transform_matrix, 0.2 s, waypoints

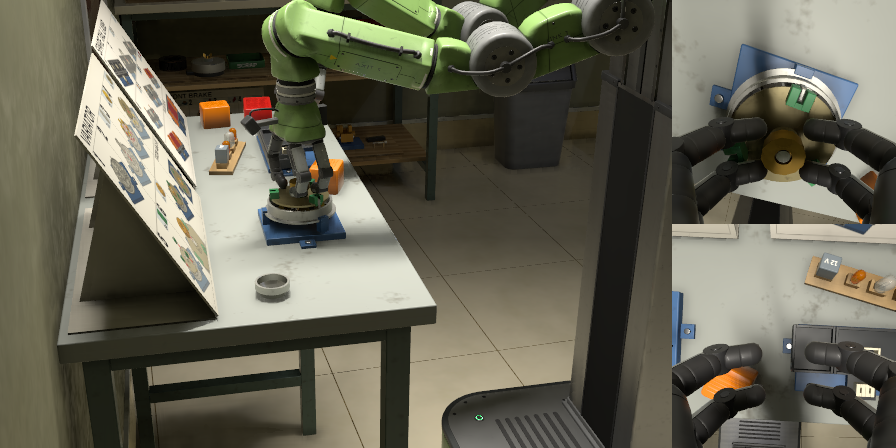R 534 -117 127, 34 3 -94, 8 -100 0, 30, tips 18 -23 131, 18 23 131, -18 23 131, -18 -23 131. L 557 114 61, 0 0 -100, 29 -96 0, 25, tips 19 21 131, 18 -20 131, -18 -20 131, -18 20 131. Base. Camera 748 1464 605, -17 -90 -40, -98 19 -1
right matrix: 0.938 0.078 0.337 0.534 0.072 -0.997 0.030 -0.117 0.338 -0.004 -0.941 0.127; gripper: 0.030; thumb: 0.018 -0.023 0.131; index: 0.018 0.023 0.131; middle: -0.018 0.023 0.131; ring: -0.018 -0.023 0.131
left matrix: 0.957 0.290 -0.002 0.557 0.290 -0.957 -0.002 0.114 -0.002 0.001 -1.000 0.061; gripper: 0.025; thumb: 0.019 0.021 0.131; index: 0.018 -0.020 0.131; middle: -0.018 -0.020 0.131; ring: -0.018 0.020 0.131
base: 0.000 0.000 0.000

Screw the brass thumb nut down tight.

right matrix: 0.938 0.078 0.337 0.534 0.072 -0.997 0.031 -0.117 0.338 -0.005 -0.941 0.126
left matrix: 0.712 0.702 -0.002 0.557 0.702 -0.712 -0.003 0.114 -0.003 0.001 -1.000 0.062; index: 0.018 -0.021 0.131; middle: -0.018 -0.021 0.131; ring: -0.018 0.022 0.131
